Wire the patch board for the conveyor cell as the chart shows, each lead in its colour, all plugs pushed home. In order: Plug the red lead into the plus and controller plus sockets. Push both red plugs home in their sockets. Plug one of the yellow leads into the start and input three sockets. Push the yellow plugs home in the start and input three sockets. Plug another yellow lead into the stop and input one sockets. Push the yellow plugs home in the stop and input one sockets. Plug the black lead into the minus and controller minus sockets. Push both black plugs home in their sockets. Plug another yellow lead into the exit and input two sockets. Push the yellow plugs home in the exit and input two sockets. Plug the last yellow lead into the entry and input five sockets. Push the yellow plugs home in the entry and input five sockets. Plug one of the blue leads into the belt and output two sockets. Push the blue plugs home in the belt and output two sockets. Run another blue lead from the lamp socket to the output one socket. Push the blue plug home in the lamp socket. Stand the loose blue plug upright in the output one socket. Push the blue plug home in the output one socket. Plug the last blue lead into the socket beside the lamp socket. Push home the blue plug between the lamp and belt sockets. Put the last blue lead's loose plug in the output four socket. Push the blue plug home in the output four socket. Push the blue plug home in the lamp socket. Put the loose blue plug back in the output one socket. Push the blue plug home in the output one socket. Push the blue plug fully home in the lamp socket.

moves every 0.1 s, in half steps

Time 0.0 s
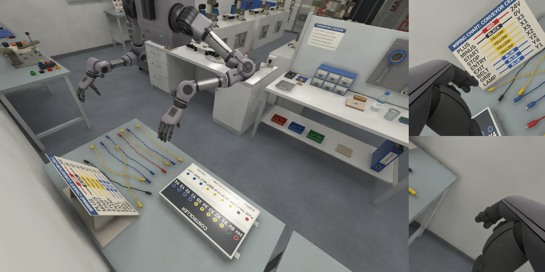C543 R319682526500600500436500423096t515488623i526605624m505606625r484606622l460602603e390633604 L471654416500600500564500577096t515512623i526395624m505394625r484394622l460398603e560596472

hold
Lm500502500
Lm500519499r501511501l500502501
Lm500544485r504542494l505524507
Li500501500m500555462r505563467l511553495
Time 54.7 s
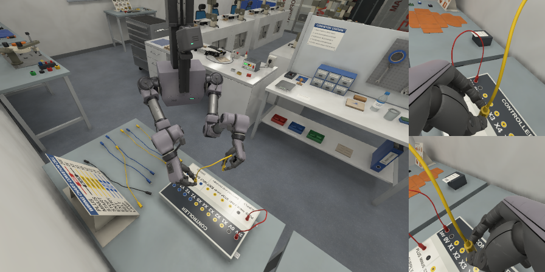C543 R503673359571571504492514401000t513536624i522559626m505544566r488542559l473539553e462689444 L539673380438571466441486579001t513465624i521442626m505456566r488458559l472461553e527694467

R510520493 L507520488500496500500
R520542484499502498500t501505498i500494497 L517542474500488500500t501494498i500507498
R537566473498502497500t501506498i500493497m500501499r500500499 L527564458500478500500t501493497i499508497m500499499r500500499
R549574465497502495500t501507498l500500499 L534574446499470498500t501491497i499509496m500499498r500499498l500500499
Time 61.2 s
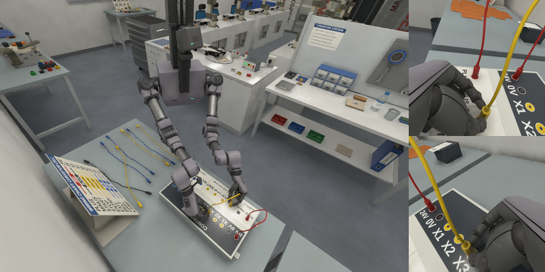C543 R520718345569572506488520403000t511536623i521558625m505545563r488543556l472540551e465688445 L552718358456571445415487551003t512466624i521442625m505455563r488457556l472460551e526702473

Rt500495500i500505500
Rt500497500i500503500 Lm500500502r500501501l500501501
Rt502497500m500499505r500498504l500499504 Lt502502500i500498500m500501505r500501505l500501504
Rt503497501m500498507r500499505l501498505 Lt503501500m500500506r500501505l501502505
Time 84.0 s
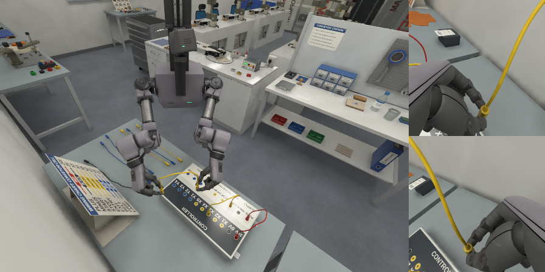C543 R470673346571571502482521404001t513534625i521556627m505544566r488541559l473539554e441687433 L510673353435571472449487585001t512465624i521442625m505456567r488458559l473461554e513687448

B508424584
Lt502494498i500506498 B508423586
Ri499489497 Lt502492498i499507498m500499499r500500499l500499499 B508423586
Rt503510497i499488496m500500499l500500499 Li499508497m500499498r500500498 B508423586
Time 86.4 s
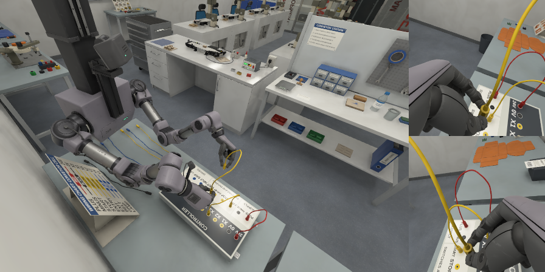C543 R521673347541571558566521428002t513533625i521556627m505544566r488542559l473539554e434687373 L539673383484571431401487510001t513465624i521442626m505455566r488459559l473461553e462687441

hold
hold
hold
hold
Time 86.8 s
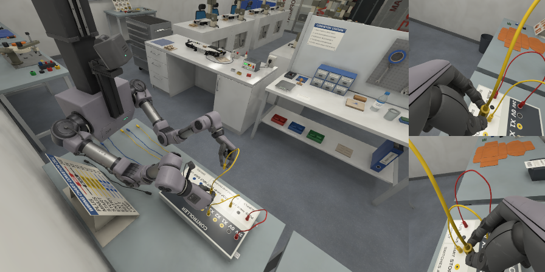C543 R521673346541571558566520428002t513534625i521556627m505544566r488542559l473539554e434687373 L539673383484571431401487510001t513465624i521442626m505455566r488459559l473461553e462687441

hold
hold
R499502498 L500502500
R497514488500506500500t502511497i499490496 L502514496500502500500t501494498i500507497
R496526476500512500500i499489496l500500499 L503528491500504500500t501493498r500499500
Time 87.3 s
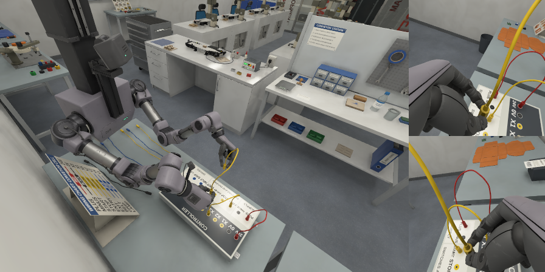C543 R520674345542571557566520427002t513534625i521556627m505544566r488542559l473539554e433688373 L539674383483571431401487510001t513465624i521442625m505455566r488459559l473461553e462687441

R498538465500524500500m500500499r500501499 L505540482500508500500m500500499r500499499
R499542460498534501500 L505544475499510498500t502492498l500500499
R504544459499540503500t503512497i499488496l500501499 L508544473501512497500
R509544463499542503500t503514496i499487495m500501498r500500499 L508544473501512497500
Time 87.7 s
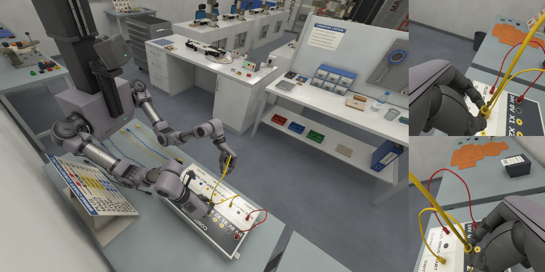C543 R521682337552571547549521415001t513534625i521556627m505544565r488542558l472539553e431693375 L540683378479571433402487517001t512465624i521442625m505455565r488458558l473461552e462689442

R514544467498542501500t503515495i499485494r500500498l500501499 L507542471499512498500
R516544470498542501500t504516495i499483493 L507544471499512498500m500500499r500500499l500499500
R518544476498542501500t504518494i498482492m500500499l500500499 L505544472501512497500t502491498i499508498
R520544484498542501500t505519494i499481492 L505542475501512497500t502490497i499510497m500500498l500499499
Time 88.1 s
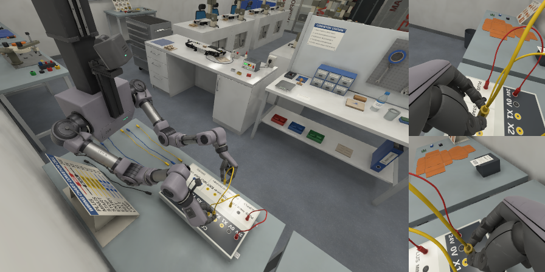C543 R524690331562572532525521405000t512535625i521555627m505545564r488542556l472540552e431695380 L541691373475571435404488524001t512465624i521442625m505455565r488458557l472460552e463689442

R525544491498542501500 L503544476499512498500t502488497i499512496r500499499
R528544498498540501500r500501500 L503546476499512498500t503490497i499510496
R533550507498534501500 L503552479501510497500t504489497i499511496
R536558514498528501500 L505560482501508497500t504490497i499510496r500500499
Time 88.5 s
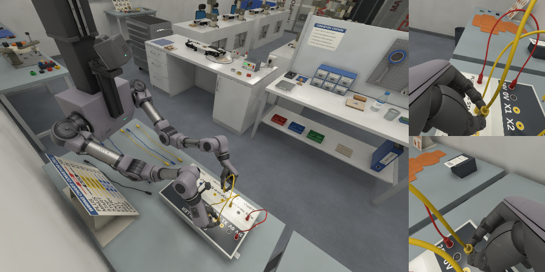C543 R529699328567573513497520402000t511535625i521555627m505545563r488543556l472540551e433693385 L542700368470572437406490533000t511464624i521443625m505455563r488457556l472460551e464688443

R533558521500516500500 L503560491t504489497i499511496
R527552523t506516495i499483493 L502554496t504487496i499513495
R516544516t505512497i499488496 L500546500t504489497i499511496
R504532507t505510497i499489496 L500532500t504493498i500506498
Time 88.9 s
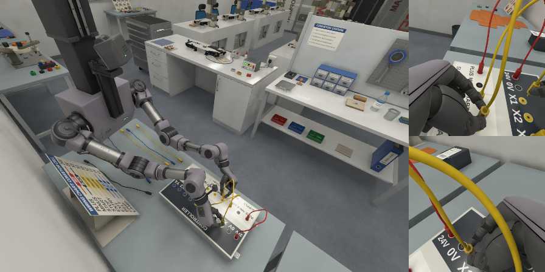C543 R536712332568573507488520403000t512535625i521556627m505545563r488543556l472540551e434692388 L542713366469572438407490535000t512464624i521443625m505455563r488457556l472460551e464690444

R500518500m500500501r500499501 L500518500r500500501
Rl500500501 Lt503493498m500500501
Ll500500501
hold
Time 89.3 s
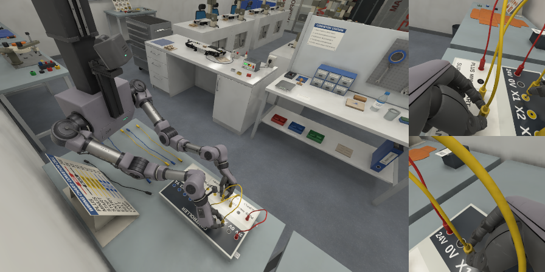C543 R536714332568573507488520403001t513534625i521556627m505545564r488542557l472540552e434692388 L542715366469572438407490535001t513465624i521442625m505455564r488457556l472460551e463690444

hold
hold
hold
hold
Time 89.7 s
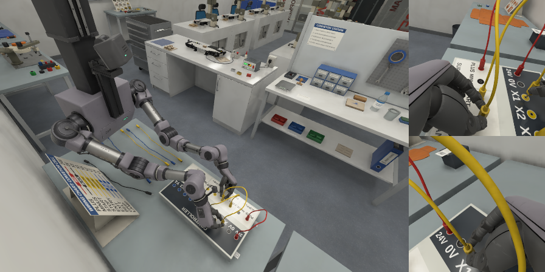C543 R536714332568573507488520403001t513534625i521556627m505545564r488542557l472540552e434692388 L542715366469572438407490535001t513465624i521442625m505455564r488457556l472460552e463690444

R499500503 L500498500502500503500
L500498500507500507500
R499500503 L502498499508500509500
L502498499507500507500
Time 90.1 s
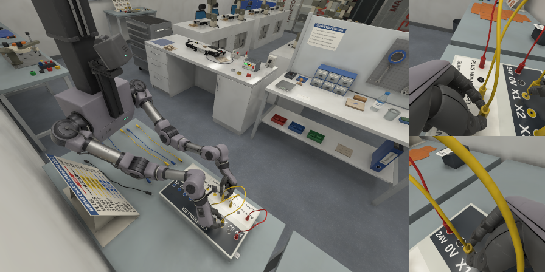C543 R535714333568573507488520403001t513534625i521556627m505545564r488542557l472540552e434693389 L542715366466573441407485535001t513465624i521442625m505455564r488457556l472460552e465687443

R499502503 L500500500505500504500
L499502498
R498504501 L499506498
R499506498 L500506500
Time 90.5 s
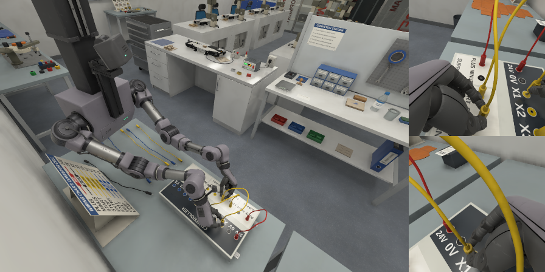C543 R535714333568573507488520403001t513534625i521556627m505545564r488542557l472540552e434693389 L542715366465574442408483534001t513465624i521442625m505455564r488457556l472460552e466686443

R502508499 L500508500
R500508500 L500508500
hold
R498506501t503513496i499488495
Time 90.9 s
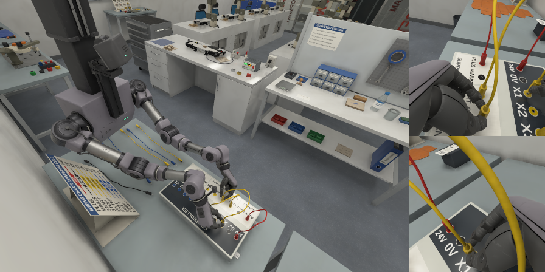C543 R535715333568573507488520403002t513534625i521556627m505545564r488542557l472540552e433693389 L542716366465574442408483534001t513465624i521442625m505455564r488457556l472460552e466686443

Rt503515496i499486495l500500499
Rt504516495i499485494m500500499r500500499
Rt504517494i499483493
Rt504519494i499481492r500501499
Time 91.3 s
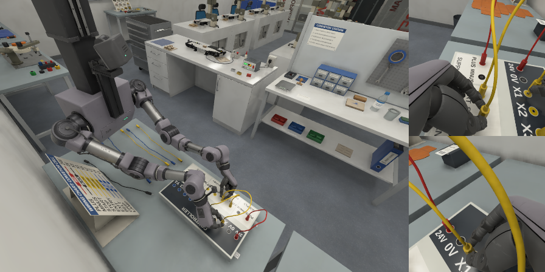C543 R536715333568573507488520403001t513535625i521556627m505545563r488542556l472540551e433693389 L542716366465574442408483534001t513465624i521442625m505455564r488457556l472460552e466686443

hold
Ri498481492
R498500501
R498494501
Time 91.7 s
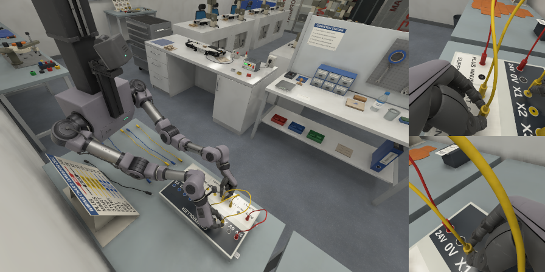C543 R536715333568573507488520403000t513535625i521555627m505545563r488543556l472540551e433693389 L542716366465574442408483534001t513465624i521442625m505455564r488457556l472460552e466686443

R500492500
R500494500t505515495i499485494 Lt501492498i499509497
Rt504510497i499489496 Lt502490497i499510496l500500499
Lt502493498i500507497m500500499
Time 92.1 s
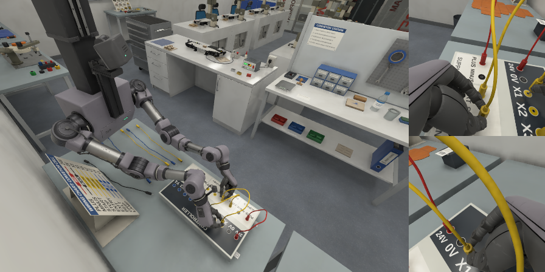C543 R535714333568573507488520403001t513535625i521556627m505545563r488543556l472540551e434693389 L542716366465574442408483534001t512465624i521443625m505455564r488457556l472460552e466686443

Rm500500501r500499501
R503500501l500500501 Lm500500501
R506502498 Lm500500501l500500501
R505502497
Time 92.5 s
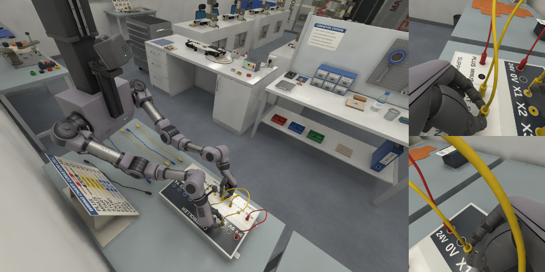C543 R536714333568573507488520403001t513534625i521556627m505545564r488542557l472540552e434692389 L542716366465574442408483534001t512465624i521443625m505455564r488457556l472460551e466686443

R503504498
R500504500
R500508500
R500508500
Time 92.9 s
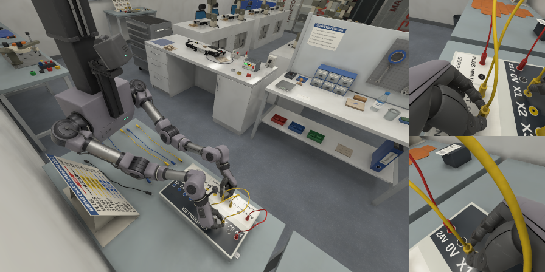C543 R536715333568573507488520403001t513534625i521556627m505545564r488542557l472540552e434692388 L542716366465574442408483534001t513465624i521443625m505455564r488457556l472460552e466686443

hold
hold
hold
R497506502 L498504501
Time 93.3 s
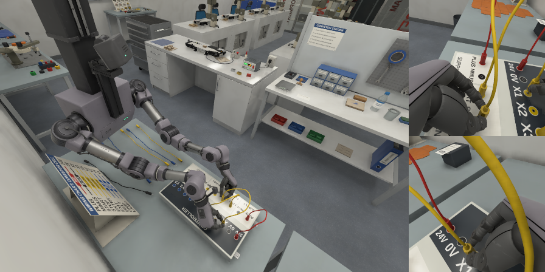C543 R536716333568573507488520403001t513534625i521556627m505545564r488542557l472540552e434692388 L542716366465574442408483534001t513465624i521443625m505455564r488457556l472460552e466686443

R494508502t503512497i499488496 L499508503t502491498i499508498
R494510502t503514496i499486495l500500499 L499510503t502491497m500500499l500500499
R496510501t504516495i499484494m500500499 L498510501t502489496i499510496
R498512501t504518494i499482492r500501499 L497510502t502487496i499512495
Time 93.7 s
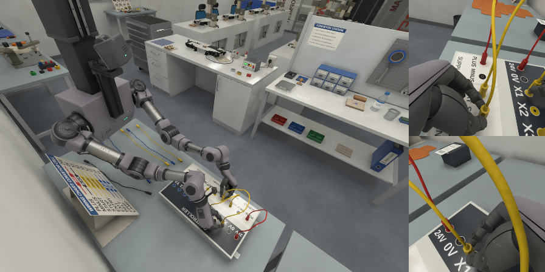C543 R536716332569573507488520403001t513534625i521555627m505545564r488542557l472540551e433694389 L543717366465574442408483534000t513465624i521443625m505455564r488457556l472460551e466686443

R497512502t504520493i498480491 L496510501t502485495i499514494r500500499
R497512502t504522492i498479490 L497512502t503483494i499515493
R497508502t505524491i498478490 Lt504481494i499517493
R498508501 L497508502t504480493i498518492m500500499
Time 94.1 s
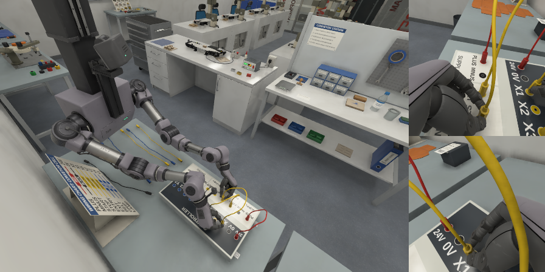C543 R536717332569573507488520403000t512535625i521554626m505545563r488543556l472540551e433694389 L542718366465574442408483535000t512464624i521444625m505455563r488457556l472460551e466687444

hold
R498506501 L497506499
R500502500 L497502499
hold
